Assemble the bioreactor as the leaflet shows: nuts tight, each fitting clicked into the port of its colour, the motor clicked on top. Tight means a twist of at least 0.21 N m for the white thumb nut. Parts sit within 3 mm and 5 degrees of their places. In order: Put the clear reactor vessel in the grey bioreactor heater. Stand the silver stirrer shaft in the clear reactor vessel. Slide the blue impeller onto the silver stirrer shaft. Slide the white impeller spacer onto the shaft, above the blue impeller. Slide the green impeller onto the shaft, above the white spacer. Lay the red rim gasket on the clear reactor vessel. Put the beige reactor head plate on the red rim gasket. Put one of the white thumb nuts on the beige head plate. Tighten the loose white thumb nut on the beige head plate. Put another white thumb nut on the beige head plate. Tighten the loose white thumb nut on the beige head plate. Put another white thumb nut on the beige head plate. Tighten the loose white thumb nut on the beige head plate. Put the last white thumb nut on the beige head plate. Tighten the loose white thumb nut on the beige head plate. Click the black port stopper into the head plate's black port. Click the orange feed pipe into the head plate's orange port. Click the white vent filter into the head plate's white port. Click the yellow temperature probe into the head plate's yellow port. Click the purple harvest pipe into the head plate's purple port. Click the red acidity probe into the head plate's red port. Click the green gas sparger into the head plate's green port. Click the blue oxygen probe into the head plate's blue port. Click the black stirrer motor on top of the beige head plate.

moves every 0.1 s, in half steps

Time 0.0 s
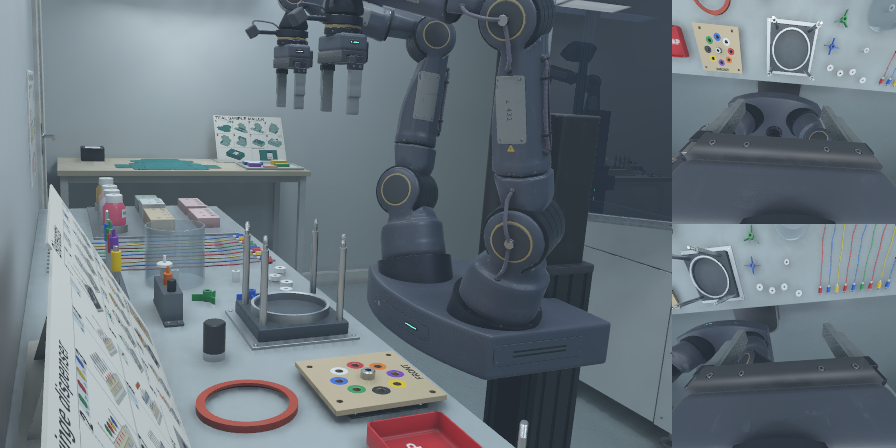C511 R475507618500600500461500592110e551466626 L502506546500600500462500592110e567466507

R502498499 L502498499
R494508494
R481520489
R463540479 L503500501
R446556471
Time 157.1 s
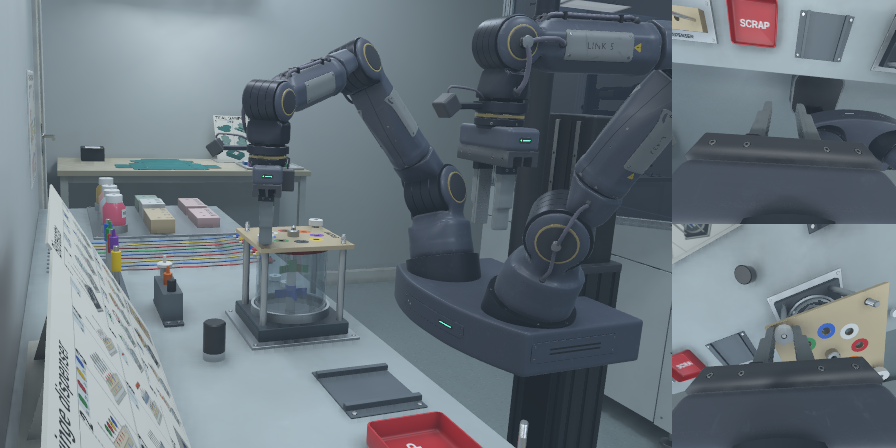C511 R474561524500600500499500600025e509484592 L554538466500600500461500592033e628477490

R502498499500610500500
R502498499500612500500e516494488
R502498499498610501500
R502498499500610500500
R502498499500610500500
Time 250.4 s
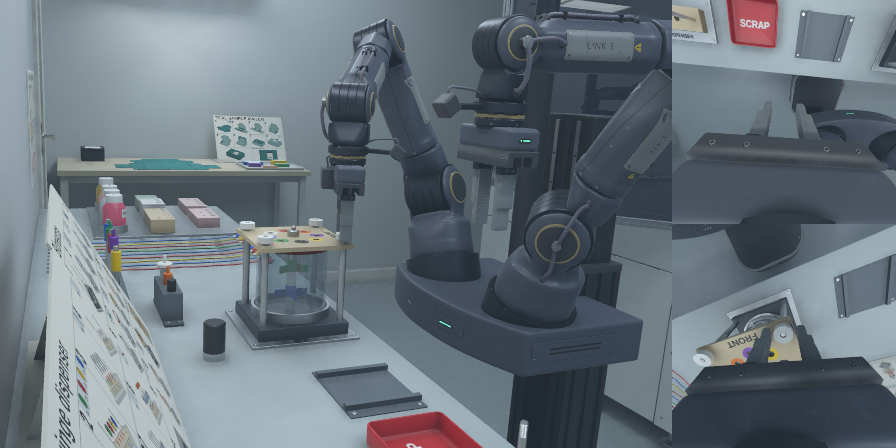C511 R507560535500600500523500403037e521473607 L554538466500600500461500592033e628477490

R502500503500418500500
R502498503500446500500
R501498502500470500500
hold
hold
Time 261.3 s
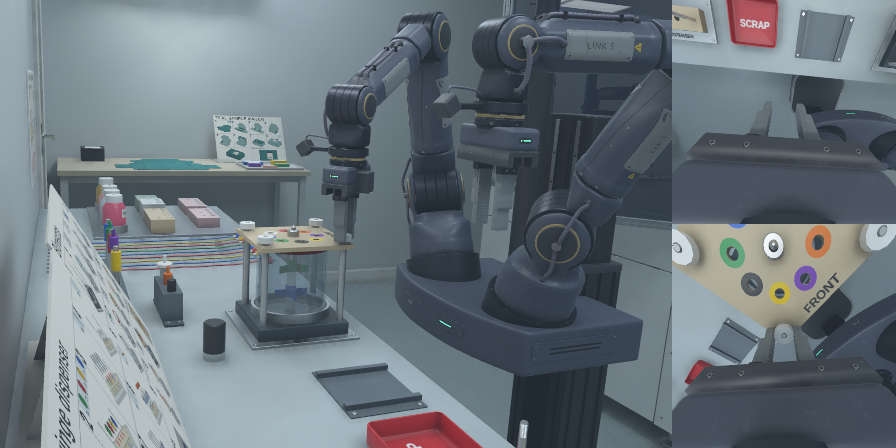C511 R507561535500600500548500588026e544467595 L554538466500600500461500592033e628477490

R501500502500610500500e534502476
R501500502500610500500
R501500502500606500500
R501500502500584500500
R501500502500554500500
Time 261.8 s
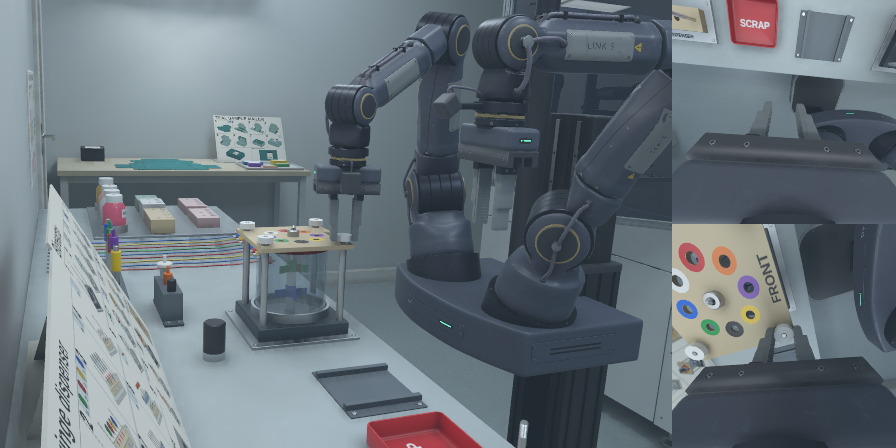C511 R507561535500600500598500518026e552468590 L554538466500600500461500592033e628477490

R501500502500530500500
hold
hold
R501500502500500500514
R501500502500500500511
hold
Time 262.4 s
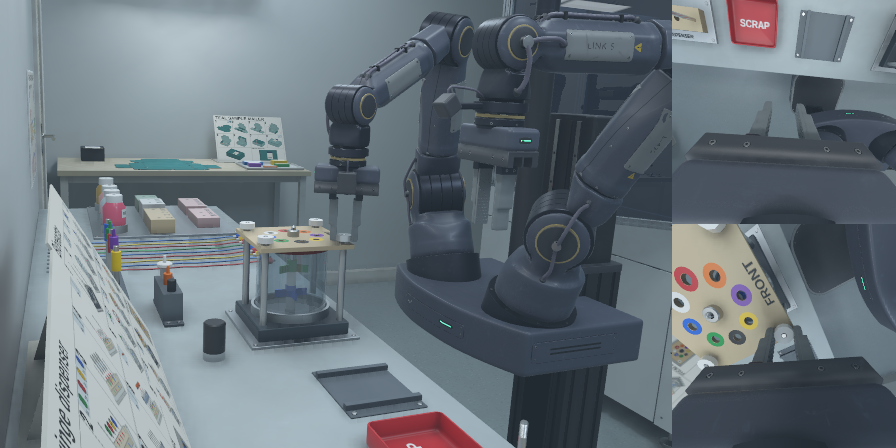C511 R507561535500600500600500499026e553468589 L554538466500600500461500592033e628477490

hold
hold
hold
R500498504500492500500
R500498504500468500500
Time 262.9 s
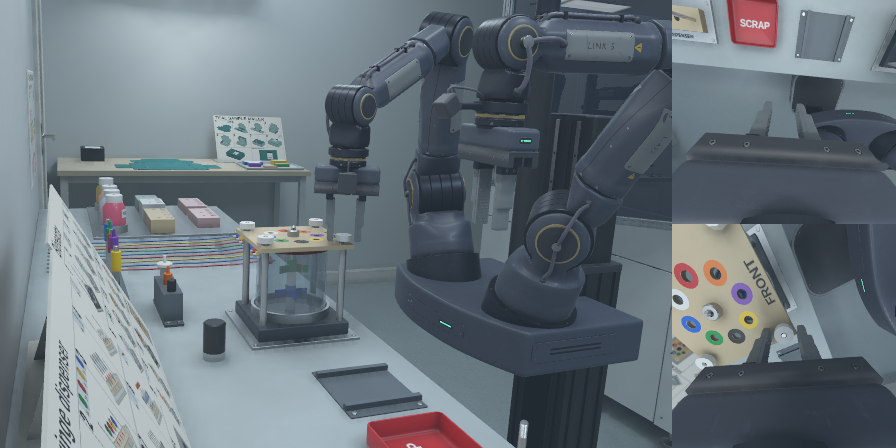C511 R507561535500600500600500504037e553468589 L554538466500600500461500592033e628477490

R502498503500440500500
R501498502500416500500
R501500502499402498500
R499500503499400498500
R500498504498398501500
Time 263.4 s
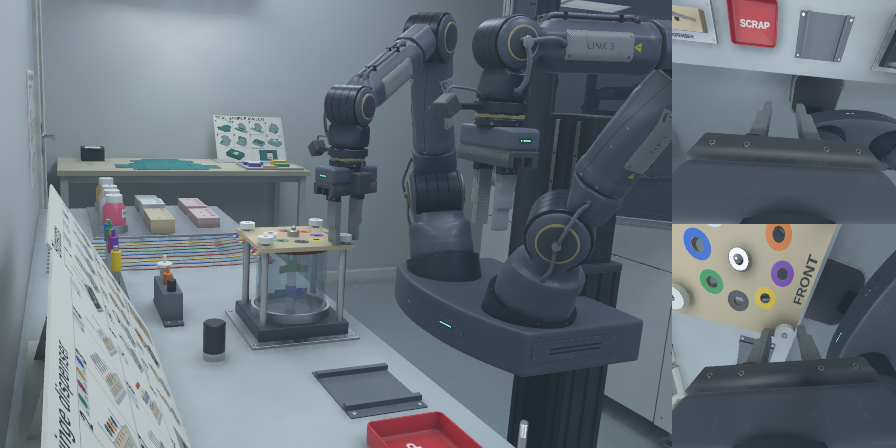C511 R507561535500600500564500577037e546468594 L554538466500600500461500592033e628477490

R502498503498398501500
R501498502500398500500
R501498502500398500500
R501500502500396500500
R500500504500398500500
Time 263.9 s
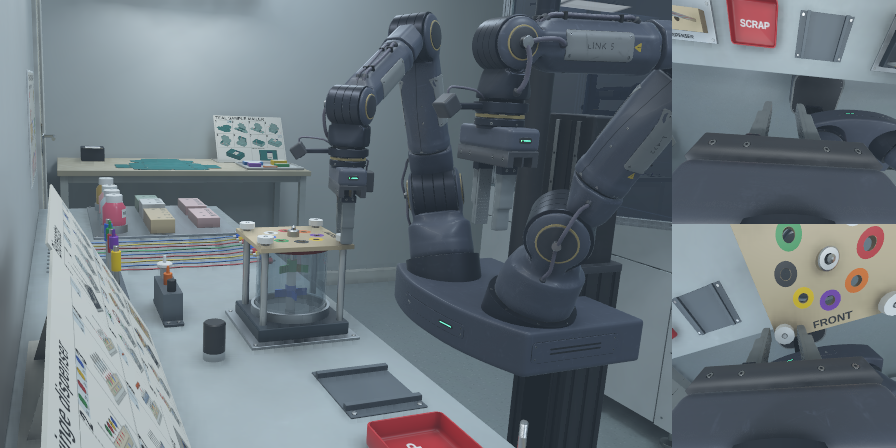C511 R507561535500600500483500599037e539468598 L554538466500600500461500592033e628477490

R500498504500396500500
R502498503500398500500
R501500502500400500500e485504507
R501498502500398500500
R501498502500396500500
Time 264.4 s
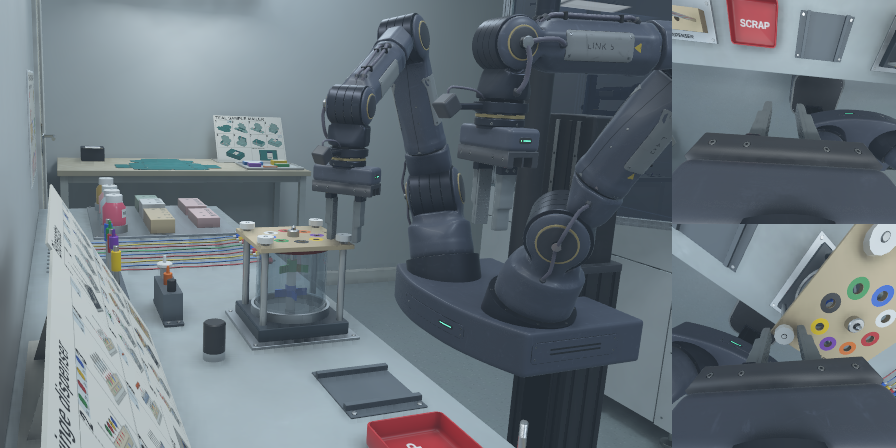C511 R507561535500600500406500533037e533469601 L554538466500600500461500592033e628477490

R502498503498394501500
R502500503498396501500
R501500502500398500500
R499498503500398500500
R501498502500398500500
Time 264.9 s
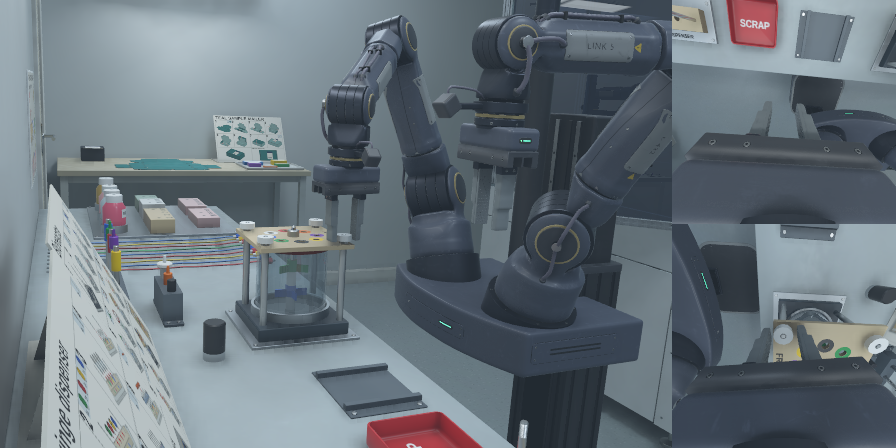C511 R507561535500600500420500440037e527471604 L554538466500600500461500592033e628477490

R502500503500396500500
R502500503500398500500
R502498503500402500500
R501498502498420501500
R501500502498444501500
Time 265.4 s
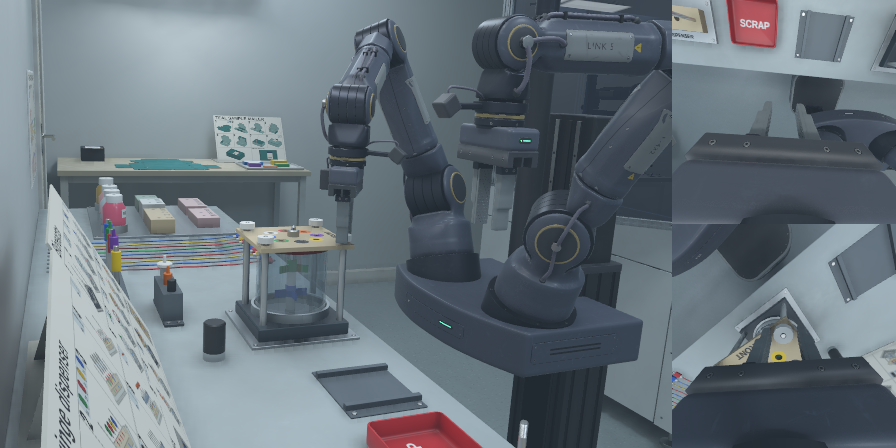C511 R507561535500600500491500400037e522473606 L554538466500600500461500592033e628477490

R502500503500470500500
hold
hold
R501498502500502500463
hold
